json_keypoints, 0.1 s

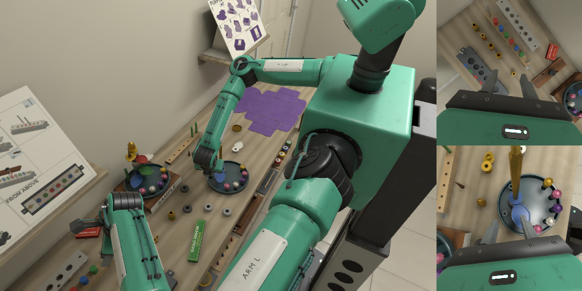R 493 -14 95, 15 -48 -87, -95 -31 0, 50. L 514 515 254, 33 28 -90, 65 -76 1, 51. Base. Camera 72 670 975, 37 -64 -67, -87 -49 0
{"right": {"points": [475.1, 43.0, 199.5, 526.3, -3.4, 95.3, 459.7, -24.8, 95.6]}, "left": {"points": [474.4, 481.6, 362.8, 536.8, 487.9, 254.5, 490.7, 541.5, 254.2]}, "base": [0.0, 0.0, 0.000]}

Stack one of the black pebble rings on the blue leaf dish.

{"right": {"points": [466.9, 57.6, 195.7, 525.0, 20.5, 91.4, 462.9, -11.6, 91.6]}, "left": {"points": [474.5, 481.7, 362.8, 536.8, 487.9, 254.5, 490.8, 541.5, 254.1]}, "base": [0.0, 0.1, 0.000]}
